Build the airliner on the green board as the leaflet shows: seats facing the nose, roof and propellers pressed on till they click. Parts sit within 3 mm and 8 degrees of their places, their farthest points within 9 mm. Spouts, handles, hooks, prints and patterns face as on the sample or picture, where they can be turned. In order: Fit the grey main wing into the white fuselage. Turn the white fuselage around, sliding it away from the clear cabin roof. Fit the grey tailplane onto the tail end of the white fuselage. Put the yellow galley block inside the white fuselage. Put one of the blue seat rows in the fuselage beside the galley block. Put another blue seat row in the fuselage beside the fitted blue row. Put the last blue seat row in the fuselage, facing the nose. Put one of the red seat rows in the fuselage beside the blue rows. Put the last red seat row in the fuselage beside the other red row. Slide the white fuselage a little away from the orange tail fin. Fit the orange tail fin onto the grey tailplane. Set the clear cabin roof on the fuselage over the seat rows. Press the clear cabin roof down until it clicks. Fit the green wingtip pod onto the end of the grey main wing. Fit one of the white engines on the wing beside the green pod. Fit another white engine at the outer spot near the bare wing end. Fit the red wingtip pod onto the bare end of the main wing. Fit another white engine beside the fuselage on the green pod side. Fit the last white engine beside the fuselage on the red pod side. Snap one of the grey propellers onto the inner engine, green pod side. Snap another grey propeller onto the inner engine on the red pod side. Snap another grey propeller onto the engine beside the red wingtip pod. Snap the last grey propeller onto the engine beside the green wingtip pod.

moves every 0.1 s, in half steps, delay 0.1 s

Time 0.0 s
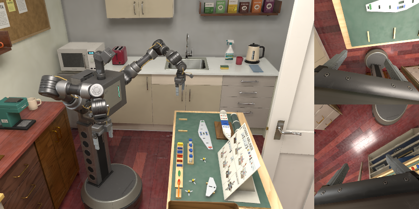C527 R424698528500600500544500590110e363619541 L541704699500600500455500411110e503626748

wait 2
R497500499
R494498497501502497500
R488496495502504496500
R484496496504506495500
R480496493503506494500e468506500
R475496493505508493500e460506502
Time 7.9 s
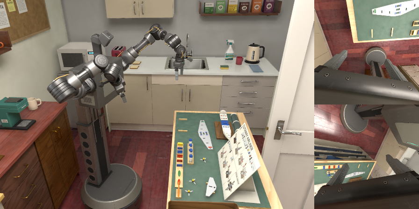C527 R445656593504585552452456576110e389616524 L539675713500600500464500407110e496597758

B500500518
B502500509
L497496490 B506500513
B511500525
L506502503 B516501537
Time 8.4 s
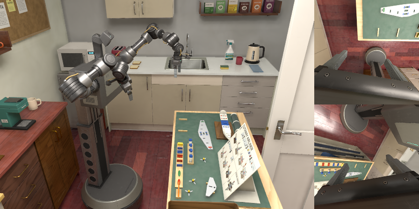C527 R452656597501585553446456572110e402616524 L537675722501600500470500405110e492597765

R509500508 L509506511 B521501548
R508500509 B524501556
B526501562
B529502570
R499500498 L497498499 B531502573
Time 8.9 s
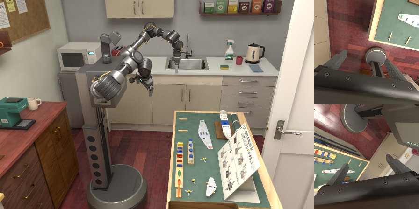C527 R483656612489585551432456558110e449616529 L537675753500600500492500400110e483597784

B533502576
B533502575
B532502577
B532502576
B529502569
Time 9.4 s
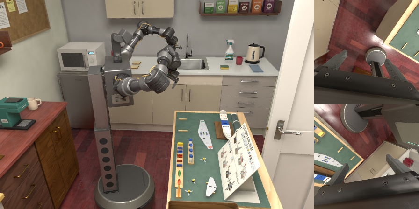C527 R516656640474585546418456536110e507616550 L527676791500600500521500402110e466597805

B527502563
B524502556
L498498497 B521501548
B517501538
B512501527
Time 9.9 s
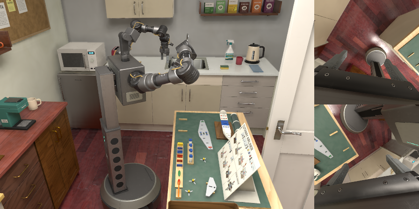C527 R533656665465585539412456519110e543616575 L513676815500600500541500409110e450597816

R496498493 L498496497 B507501517
L500496496 B502501506
hold
L500498496
hold
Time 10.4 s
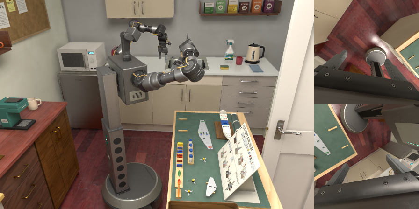C527 R534656667464585539412456516110e547616579 L510675817500600500544500410110e448597817

hold
hold
hold
hold
hold
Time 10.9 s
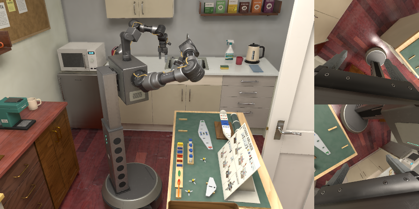C527 R534656668464585539412456516110e547616579 L511675818500600500544500410110e448597817

hold
hold
R509516495498498497500 B500500500
R519534489496498493484
R535560480492496491500
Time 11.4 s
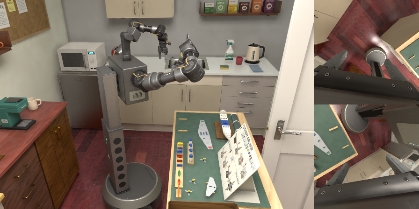C527 R537660666467587537410459516109e548617579 L510675818500600500544500410110e448597817

R548582472490494487500e510518501
R559600466488492484500e504510500
R562608464487492482500e503506501
R562610464487492482500e507510505
R562614464486492483500e518522511
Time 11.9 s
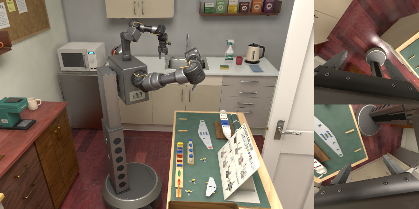C527 R551686658476594526405472513094e549620579 L510675818500600500544500410110e448597817

R562612464486492483500e522528515
R564614463485492481500e524534518
R563614466486492483500e525538520
R562614467486492483500e525542520
R560614468487492482500e525544523
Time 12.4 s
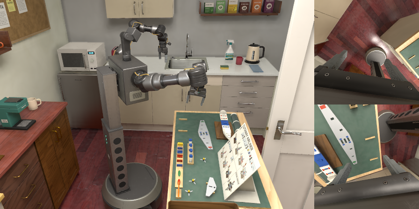C527 R565712650486598513401485509094e556629584 L511675818500600500544500410110e448597817

R555614468488492484500e525554523
R554616469487492485500
R552616470488492486500
R546612476490494487500
R536604482492496491500
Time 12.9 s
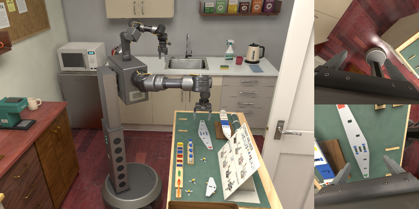C527 R578740642497600502400497502094e561643590 L511675817500600500544500410110e448597817

R520582491496498493500
R510558497e505546509
R503530501e500532500
hold
hold
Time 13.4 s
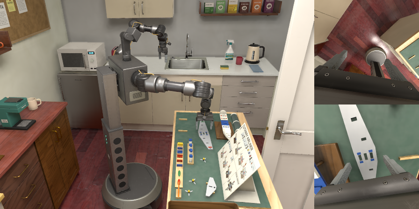C527 R581753641500600500400500501094e563652592 L511675817500600500544500410110e448597817

hold
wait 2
R503514501
R505528501
R504542500498500501500
R503548501
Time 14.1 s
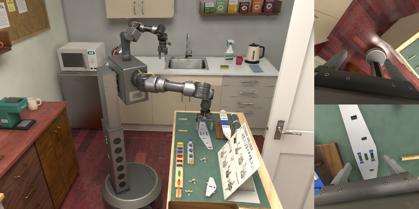C527 R582757641500600500400500501094e564655594 L510675817500600500544500410110e448597817

R500544500
R500530500
R498514501
hold
hold
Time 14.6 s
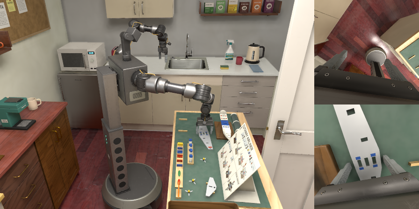C527 R582765641500600500400500501094e564659595 L511675817500600500544500410110e448597817

R500500500500500500475
hold
hold
R499500498
hold
